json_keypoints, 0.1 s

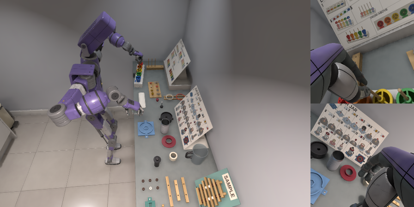R 292 -390 1192, 0 1 -100, 100 0 0, 56, tips 15 11 124, 24 82 125, 6 82 126, -10 40 66. L 357 398 1045, 5 2 -100, -94 -33 -5, 0, tips 15 -37 124, 16 -55 126, 6 -44 72, -10 -40 64. Base. Camera 310 -1147 2070, 10 69 -72, 99 -10 4
{"right": {"points": [291.5, -391.1, 1312.4, 253.8, -390.4, 1192.3, 329.6, -390.5, 1192.4], "thumb": [14.9, 11.0, 124.4], "index": [24.1, 81.5, 125.4], "middle": [5.9, 82.0, 125.8], "ring": [-10.1, 40.1, 65.8]}, "left": {"points": [351.4, 396.3, 1164.7, 347.5, 394.9, 1044.4, 366.3, 401.6, 1045.3], "thumb": [15.2, -36.7, 124.3], "index": [16.3, -55.1, 125.5], "middle": [6.4, -43.6, 72.1], "ring": [-10.1, -40.0, 64.1]}, "base": [0.0, 0.0, 0.000]}

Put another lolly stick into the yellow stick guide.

{"right": {"points": [291.5, -391.1, 1312.4, 253.7, -390.5, 1192.4, 329.6, -390.6, 1192.5], "thumb": [14.9, 10.6, 124.4], "index": [24.1, 81.7, 125.4], "middle": [5.9, 82.2, 125.9], "ring": [-10.1, 40.4, 65.4]}, "left": {"points": [351.0, 396.4, 1140.4, 347.5, 395.0, 1020.1, 366.3, 401.7, 1021.1], "thumb": [15.3, -38.3, 123.8], "index": [16.3, -53.1, 125.6], "middle": [6.4, -43.6, 72.0], "ring": [-10.1, -40.1, 64.0]}, "base": [0.0, -0.2, 0.000]}
